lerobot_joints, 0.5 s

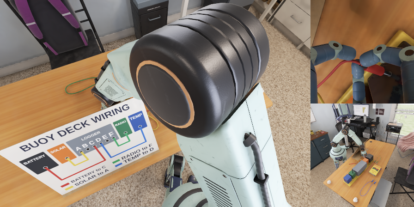R joints -61 35 107 -16 24 34, 210 471 42, 4 17 -98, 76 63 14, 7, tips 0 -18 133, 6 2 125, -10 -1 129. Torso joints 174. Base. Head 17 66. Camera 35 227 680, 38 12 -92, 30 -96 0
{"j1.pos": -61.0, "j2.pos": 35.2, "j3.pos": 107.0, "j4.pos": -16.3, "j5.pos": 23.6, "j6.pos": 34.1, "grip.pos": 5, "thumb_x.pos": 0.0, "thumb_y.pos": -18.2, "thumb_z.pos": 132.6, "index_x.pos": 6.3, "index_y.pos": 1.8, "index_z.pos": 125.3, "middle_x.pos": -10.1, "middle_y.pos": -1.3, "middle_z.pos": 128.9, "t1.pos": 174.4, "forward.pos": 0.0, "left.pos": 0.0, "turn_left.pos": 0.0, "pan.pos": 17.2, "tilt.pos": 66.3}

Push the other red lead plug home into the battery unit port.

{"j1.pos": -61.2, "j2.pos": 36.0, "j3.pos": 106.1, "j4.pos": -20.8, "j5.pos": 23.1, "j6.pos": 45.9, "grip.pos": 4, "thumb_x.pos": 0.0, "thumb_y.pos": -17.5, "thumb_z.pos": 132.6, "index_x.pos": -7.3, "index_y.pos": 0.0, "index_z.pos": 117.3, "middle_x.pos": 6.0, "middle_y.pos": -0.3, "middle_z.pos": 118.2, "t1.pos": 174.4, "forward.pos": 0.0, "left.pos": 0.0, "turn_left.pos": 0.0, "pan.pos": 17.2, "tilt.pos": 66.3}
